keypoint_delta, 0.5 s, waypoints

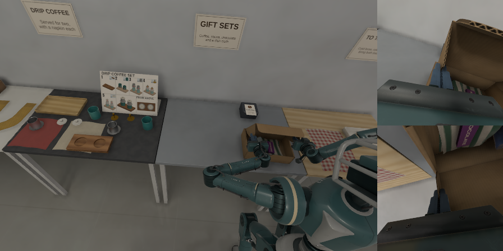R 713 902 720, 7 44 89, -100 -2 9, 3. L 447 904 734, -1 22 98, 100 -4 2, 2. Base. Camera 1058, 4 75 66, 100 -5 0

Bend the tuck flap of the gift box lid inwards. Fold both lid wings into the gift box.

R505544481490465516498466513 L493542486504460505513459507 B500500500
